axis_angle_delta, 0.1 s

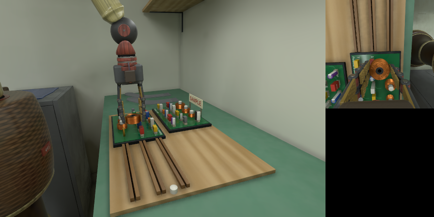R 506 0 108, 0 -1 -100, -99 -11 0, 52. Camera 511 -604 325, 16 94 -31, 98 -18 -4

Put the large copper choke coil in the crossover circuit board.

position: -3.3 1.0 -0.5; rotation: 0.33 0.19 -0.93 0.4; gripper: 3.4
